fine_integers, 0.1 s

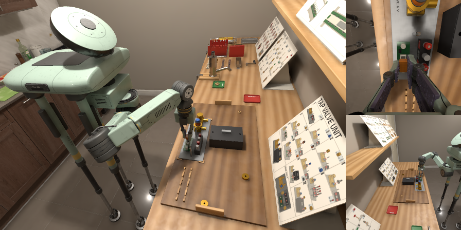R 537 -49 94, 0 0 -100, 100 -1 0, 15. Base. Camera 723 -694 727, -28 75 -60, 96 26 -12
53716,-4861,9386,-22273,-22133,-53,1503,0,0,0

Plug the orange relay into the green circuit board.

53716,-4861,8186,-22341,-22116,-68,860,4,-9,-3
